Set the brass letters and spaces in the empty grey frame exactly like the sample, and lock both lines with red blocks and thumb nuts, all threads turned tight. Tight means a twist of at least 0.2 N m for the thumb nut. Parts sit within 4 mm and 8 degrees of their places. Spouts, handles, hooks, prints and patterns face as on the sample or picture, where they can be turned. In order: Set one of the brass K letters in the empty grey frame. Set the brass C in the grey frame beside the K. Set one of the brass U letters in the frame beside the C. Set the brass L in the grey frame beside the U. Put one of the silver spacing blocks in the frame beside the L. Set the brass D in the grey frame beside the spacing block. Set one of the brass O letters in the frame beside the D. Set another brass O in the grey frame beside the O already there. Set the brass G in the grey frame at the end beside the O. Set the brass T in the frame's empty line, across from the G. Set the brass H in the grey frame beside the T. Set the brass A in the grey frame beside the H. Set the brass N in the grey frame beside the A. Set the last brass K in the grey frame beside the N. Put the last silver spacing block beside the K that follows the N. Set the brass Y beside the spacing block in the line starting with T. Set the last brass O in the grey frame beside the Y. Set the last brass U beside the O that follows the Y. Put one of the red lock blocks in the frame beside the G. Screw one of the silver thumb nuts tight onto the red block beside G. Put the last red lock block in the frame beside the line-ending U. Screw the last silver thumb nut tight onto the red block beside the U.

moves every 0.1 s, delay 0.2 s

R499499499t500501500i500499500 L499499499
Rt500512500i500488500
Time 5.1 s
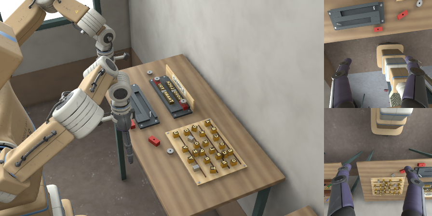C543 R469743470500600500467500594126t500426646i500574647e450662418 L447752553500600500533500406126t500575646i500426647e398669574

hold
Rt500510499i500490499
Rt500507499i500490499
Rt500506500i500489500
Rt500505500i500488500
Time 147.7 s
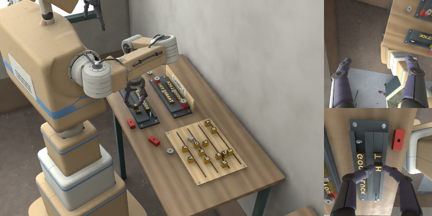C543 R470800578500600500409500459017t500484646i500517646e501704544 L420742657500600500563500423126t500575646i500426647e368658663

hold
hold
R501499498
R502500497500501500500
R502501497
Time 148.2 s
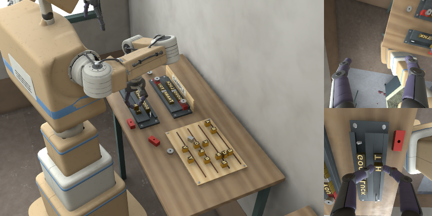C543 R470800578500600500409500459017t500484646i500517646e501704544 L420742657500600500563500423126t500575646i500426647e368658663

R501501497
R500502498
R500503498
R500502498
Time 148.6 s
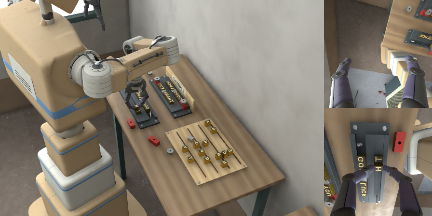C543 R471801577500600500409500460017t500484646i500517646e502705543 L420742657500600500563500423126t500575646i500426647e368658663

hold
hold
hold
R500501497
R501503496
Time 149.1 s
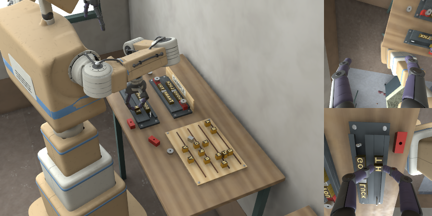C543 R471802577500600500409500460017t500484646i500517646e502706543 L420742657500600500563500423126t500575646i500426647e368658663

R500503497
R500502498
hold
hold
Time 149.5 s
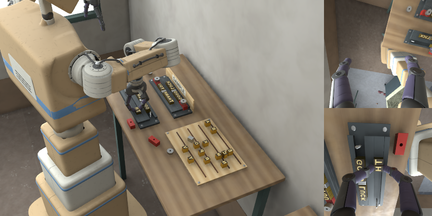C543 R471804577500600500409500459017t500484646i500517646e502707543 L420742657500600500563500423126t500575646i500426647e368658663

Rt500505498i500492497
Rt500501500i500499500
Rt500498500i500502500
Rt500496500i500504500
hold
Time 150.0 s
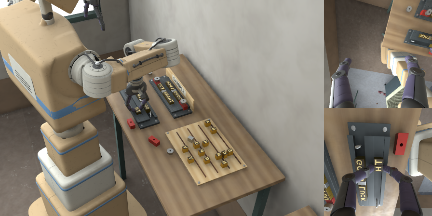C543 R471804577500600500409500459018t500483646i500518646e502707543 L420742657500600500563500423126t500575646i500426647e368658663

hold
Rt500498500
Ri500502500
Rt500498500
R500498499t500498501
R501493499
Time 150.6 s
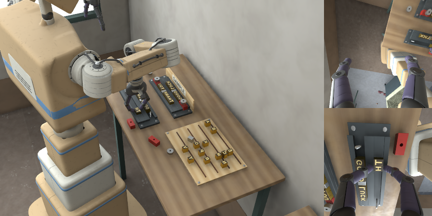C543 R471804577500600500409500460025t500480645i500521646e502707542 L420742657500600500563500423126t500575646i500426647e368658663

R503486498i500500501
R511481495
R522478492
R535481489
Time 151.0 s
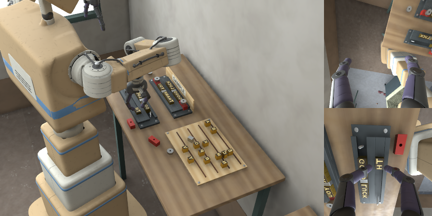C543 R473799576500600500409500460028t500478646i500522647e504704541 L420742657500600500563500423126t500575646i500426647e368658663

R543488487
R549493486
R550497485
R550499484
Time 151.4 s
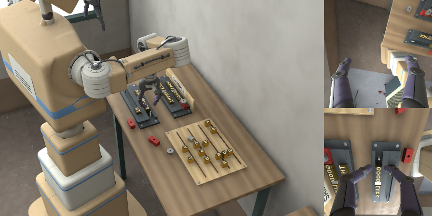C543 R491794572499600500409499460028t500478646i500522647e512698530 L420742657500600500563500423126t500575646i500426647e368658663

R550499485e510495480
R551499485e507494483
R550498486
R550498486
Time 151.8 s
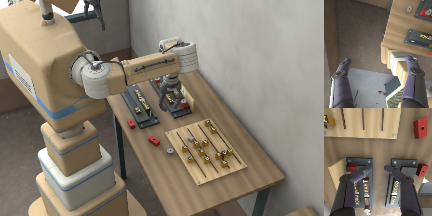C543 R513794566499600499409499459027t500478646i500522647e517696520 L420742657500600500563500423126t500575646i500426647e368658663

R549499486
R548501485500501499500
R544504487
R537507489
